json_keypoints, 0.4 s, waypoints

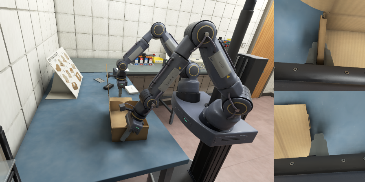R 510 -283 23, 0 0 -100, 0 -100 0, 0. L 541 145 24, 43 0 -90, -1 -100 0, 9. Base. Camera 637 675 516, -23 -88 -42, -97 20 10
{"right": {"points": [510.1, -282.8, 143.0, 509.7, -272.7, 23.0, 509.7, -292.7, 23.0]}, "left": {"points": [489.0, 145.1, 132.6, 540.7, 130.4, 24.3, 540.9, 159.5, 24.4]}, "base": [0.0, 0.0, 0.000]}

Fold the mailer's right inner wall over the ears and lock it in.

{"right": {"points": [509.3, -267.2, 144.8, 509.2, -257.4, 24.8, 509.2, -277.4, 24.9]}, "left": {"points": [489.4, 144.1, 124.0, 541.1, 131.0, 15.8, 541.1, 156.9, 15.7]}, "base": [-0.2, -0.1, 0.000]}
